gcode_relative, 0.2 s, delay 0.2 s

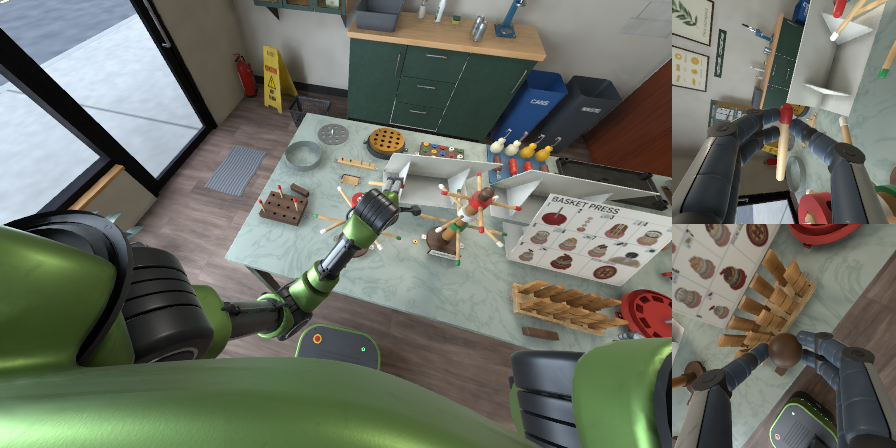R 269 -757 214, 51 -19 -84, -76 -57 -33, 28, tips 0 -23 145, 12 22 146, -12 22 146. L 564 -81 368, 94 -21 -27, -31 -16 -94, 8, tips 0 14 145, 12 -12 146, -12 -10 146. Base. Camera 98 10 898, 49 10 -86, 20 -98 0

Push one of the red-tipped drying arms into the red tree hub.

T1 G91 G1 X-0.1 Y-0.4 Z-0.2 A0.0 B0.0 C0.0 S12.6
T2 G91 G1 X-12.8 Y0.0 Z-17.5 A4.6 B-1.0 C2.1 S0.0
